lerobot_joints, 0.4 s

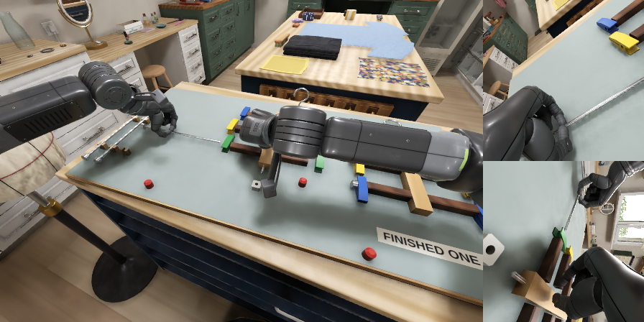R joints 99 24 -86 110 42 -68 10, 561 17 55, 66 -25 -71, 36 93 0, 4, tips 15 33 124, 16 60 126, 6 44 74, -10 40 66, -21 39 60. L joints 109 59 -96 96 77 -59 33, 596 299 25, 0 -3 -100, -99 14 0, 0, tips 17 -39 106, 19 -52 108, 7 -45 63, -10 -42 56, -22 -42 51. Torso joints 187. Base. Camera 158 14 391, 69 11 -72, 14 -99 -2
{"right_j1.pos": 99.4, "right_j2.pos": 23.6, "right_j3.pos": -85.6, "right_j4.pos": 109.6, "right_j5.pos": 41.5, "right_j6.pos": -68.4, "right_j7.pos": 9.7, "right_grip.pos": 4, "right_thumb_x.pos": 15.1, "right_thumb_y.pos": 33.3, "right_thumb_z.pos": 124.4, "right_index_x.pos": 15.8, "right_index_y.pos": 60.1, "right_index_z.pos": 125.5, "right_middle_x.pos": 6.3, "right_middle_y.pos": 43.5, "right_middle_z.pos": 74.1, "right_ring_x.pos": -9.7, "right_ring_y.pos": 40.4, "right_ring_z.pos": 66.1, "right_little_x.pos": -21.1, "right_little_y.pos": 39.4, "right_little_z.pos": 59.5, "left_j1.pos": 108.8, "left_j2.pos": 59.3, "left_j3.pos": -95.7, "left_j4.pos": 95.6, "left_j5.pos": 77.2, "left_j6.pos": -59.1, "left_j7.pos": 33.3, "left_grip.pos": 0, "left_thumb_x.pos": 17.5, "left_thumb_y.pos": -39.0, "left_thumb_z.pos": 105.5, "left_index_x.pos": 19.2, "left_index_y.pos": -52.2, "left_index_z.pos": 107.9, "left_middle_x.pos": 6.7, "left_middle_y.pos": -44.9, "left_middle_z.pos": 62.9, "left_ring_x.pos": -10.0, "left_ring_y.pos": -42.3, "left_ring_z.pos": 56.2, "left_little_x.pos": -21.7, "left_little_y.pos": -41.6, "left_little_z.pos": 51.2, "t1.pos": 187.1, "forward.pos": 0.0, "left.pos": 0.0, "turn_left.pos": 0.0}

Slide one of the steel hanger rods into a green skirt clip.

{"right_j1.pos": 99.4, "right_j2.pos": 23.5, "right_j3.pos": -85.6, "right_j4.pos": 109.6, "right_j5.pos": 41.5, "right_j6.pos": -68.4, "right_j7.pos": 9.7, "right_grip.pos": 3, "right_thumb_x.pos": 15.2, "right_thumb_y.pos": 33.7, "right_thumb_z.pos": 124.5, "right_index_x.pos": 15.9, "right_index_y.pos": 59.9, "right_index_z.pos": 125.6, "right_middle_x.pos": 6.4, "right_middle_y.pos": 43.5, "right_middle_z.pos": 74.6, "right_ring_x.pos": -9.8, "right_ring_y.pos": 40.4, "right_ring_z.pos": 66.6, "right_little_x.pos": -20.9, "right_little_y.pos": 39.4, "right_little_z.pos": 60.2, "left_j1.pos": 107.5, "left_j2.pos": 59.6, "left_j3.pos": -95.5, "left_j4.pos": 95.1, "left_j5.pos": 78.3, "left_j6.pos": -57.2, "left_j7.pos": 31.4, "left_grip.pos": 0, "left_thumb_x.pos": 21.6, "left_thumb_y.pos": -63.3, "left_thumb_z.pos": 86.9, "left_index_x.pos": 25.1, "left_index_y.pos": -28.0, "left_index_z.pos": 85.7, "left_middle_x.pos": 6.7, "left_middle_y.pos": -44.4, "left_middle_z.pos": 63.2, "left_ring_x.pos": -10.1, "left_ring_y.pos": -42.6, "left_ring_z.pos": 55.9, "left_little_x.pos": -21.1, "left_little_y.pos": -40.9, "left_little_z.pos": 51.8, "t1.pos": 187.1, "forward.pos": 0.1, "left.pos": -0.1, "turn_left.pos": 0.0}
